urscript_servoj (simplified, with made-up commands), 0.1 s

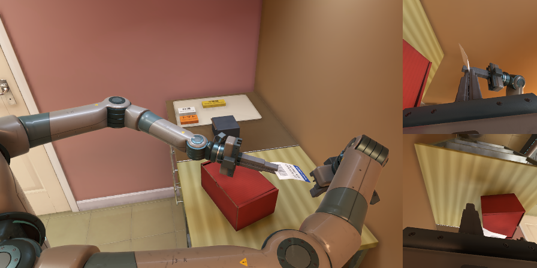R joints 90 44 -83 55 -75 79 -50, 796 -385 1126, 21 37 -90, -87 49 0, 0. L joints 81 9 -96 82 -15 -14 12, 752 -258 1166, 50 -85 -12, 12 -7 99, 0. Torso joints 810. Base. Camera 157 -597 1745, 54 62 -56, 75 -66 -2
right: servoj([1.5761, 0.7677, -1.4519, 0.9672, -1.3021, 1.3830, -0.8744])
right: rq_move(255)
left: servoj([1.4136, 0.1542, -1.6775, 1.4244, -0.2555, -0.2521, 0.2170])
left: rq_move(254)
set_torso([0.810])
set_base([0.000, 0.000, 0.0000])

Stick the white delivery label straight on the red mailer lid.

right: servoj([1.5737, 0.7602, -1.4522, 0.9523, -1.3022, 1.3829, -0.8821])
left: servoj([1.4103, 0.1504, -1.6754, 1.4129, -0.2569, -0.2448, 0.2175])
left: rq_move(255)
set_base([-0.046, -0.021, 0.1094])
